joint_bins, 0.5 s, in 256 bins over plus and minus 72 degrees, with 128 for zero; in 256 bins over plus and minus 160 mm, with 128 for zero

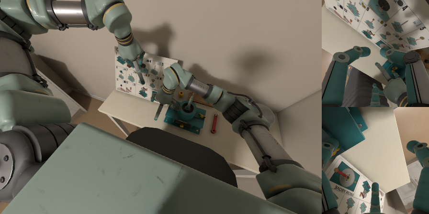R joints 65 -2 -77 91 -143 112 109, 381 147 117, -15 20 -97, -52 81 25, 129, tips 0 -78 145, 61 35 147, -61 35 147. L joints 117 60 -109 123 -124 98 13, 470 302 300, 32 6 -95, 90 -35 28, 78, tips 0 19 146, 17 -10 147, -90 -52 134. Torso joints 480. Base. Camera 90 24 641, 49 20 -85, 37 -93 0

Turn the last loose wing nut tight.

128 125 128 124 128 127 128 207 128 134 128 128 128 128 128 128 128 128 128 128 128 128 128 128 141 128 128 128 128 128 128 128 128 128 128 128 128 128
